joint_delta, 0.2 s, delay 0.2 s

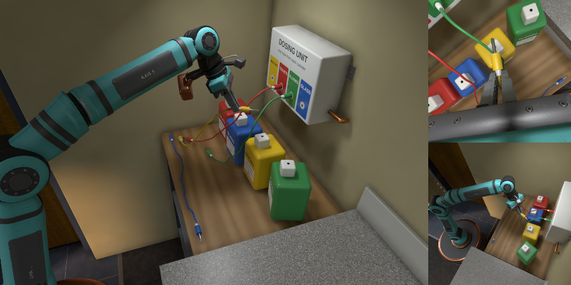R joints -9 10 70 -22 82 -130, 812 40 1156, 34 -31 -89, -67 -75 1, 9. Camera 340 -596 1630, 41 67 -61, 84 -53 -2

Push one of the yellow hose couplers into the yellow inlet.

R468603334566502319491
